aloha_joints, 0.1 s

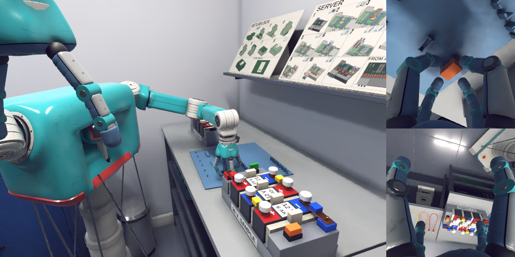R joints 122 88 -86 88 -61 115 121, 388 -418 1275, -1 0 -100, 0 100 0, 126, tips 0 -73 123, 72 0 123, 0 72 123, -72 0 123. L joints 63 37 -56 90 -109 96 85, 490 165 898, 0 0 -100, 90 44 0, 36, tips 0 25 123, 25 0 123, 0 -25 123, -25 0 123. Torso joints 458. Base. Camera 587 -578 1341, -27 91 -32, 96 26 -7
[1.105, 0.653, -0.982, 1.563, -1.899, 1.680, 1.486, 0.29, 0.000, 0.025, 0.123, 0.025, 0.000, 0.123, 0.000, -0.025, 0.123, -0.025, 0.000, 0.123, 2.127, 1.534, -1.507, 1.544, -1.072, 2.014, 2.104, 1.00, 0.000, -0.073, 0.123, 0.072, 0.000, 0.123, 0.000, 0.072, 0.123, -0.072, 0.000, 0.123, 0.458, 0.000, 0.000, 0.000]

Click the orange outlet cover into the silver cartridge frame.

[1.097, 0.652, -0.987, 1.561, -1.906, 1.671, 1.484, 0.29, 0.000, 0.025, 0.123, 0.025, 0.000, 0.123, 0.000, -0.026, 0.123, -0.025, 0.000, 0.123, 2.127, 1.534, -1.507, 1.544, -1.072, 2.014, 2.104, 1.00, 0.000, -0.073, 0.123, 0.072, 0.000, 0.123, 0.000, 0.072, 0.123, -0.072, 0.000, 0.123, 0.458, 0.000, 0.000, 0.000]
